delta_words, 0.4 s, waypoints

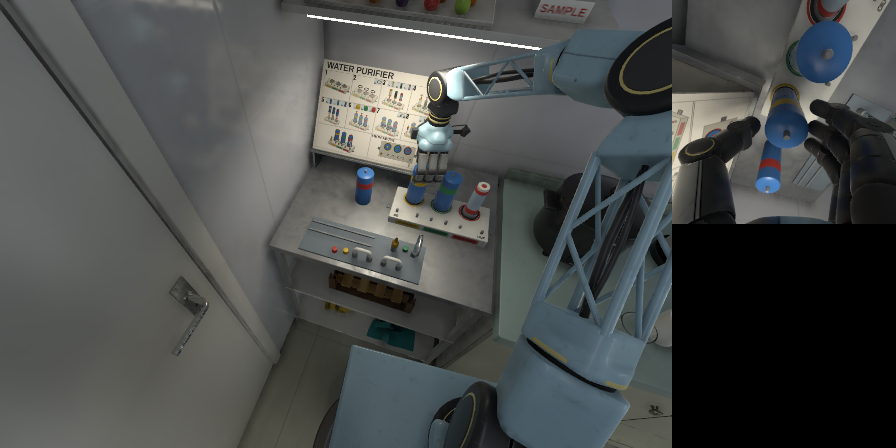R 280 691 726, 0 100 -1, 2 -1 -100, 64, tips 0 -45 176, 30 42 178, 0 43 178, -30 42 178. Base. Camera 1673, 0 81 59, 100 0 0

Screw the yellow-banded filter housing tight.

R near 1 ccw 5 open 1t500500500i500501500m500500500r500500500 B500500500
